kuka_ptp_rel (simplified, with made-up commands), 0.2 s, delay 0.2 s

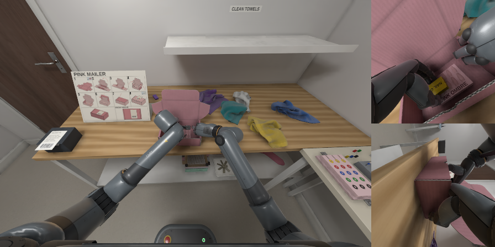R joints 6 15 -18 112 42 -49 -81, 601 -78 28, 77 8 -64, 3 99 17, 5, tips 14 36 122, 24 57 123, 6 59 125, -14 43 57. L joints 23 16 -37 105 2 -85 44, 576 57 32, 0 -1 -100, -100 3 0, 41, tips 17 -16 123, 26 -74 125, 6 -74 125, -15 -74 121. Torso joints 607. Base. Head 0 46. Camera 129 0 563, 70 0 -72, 0 -100 0

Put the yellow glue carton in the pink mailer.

R: PTP_REL {A1 -0.03, A2 -0.02, A3 -0.01, A4 0.05, A5 -0.07, A6 -0.01, A7 0.04}
R: GRIP(0.1)
L: PTP_REL {A1 1.03, A2 -0.17, A3 0.83, A4 1.37, A5 0.69, A6 -2.31, A7 -0.53}
L: GRIP(44.2)
